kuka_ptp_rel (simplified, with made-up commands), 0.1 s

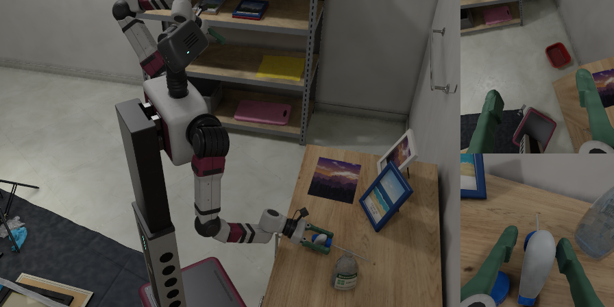R joints -17 12 81 -86 -37 -67, 379 -440 908, 69 -68 -25, -70 -71 0, 54. L joints 43 132 128 -64 81 87, 301 297 1358, 57 22 -80, 65 -71 27, 100. Torso joints 872. Camera -368 -1284 2242, 32 69 -65, 89 -45 -3

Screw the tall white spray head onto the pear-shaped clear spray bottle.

R: PTP_REL {A1 0.00, A2 0.00, A3 -0.01, A4 -0.06, A5 -0.01, A6 0.01}
R: GRIP(14.0)
L: PTP_REL {A1 0.07, A2 -0.10, A3 0.01, A4 -0.04, A5 0.11, A6 0.03}
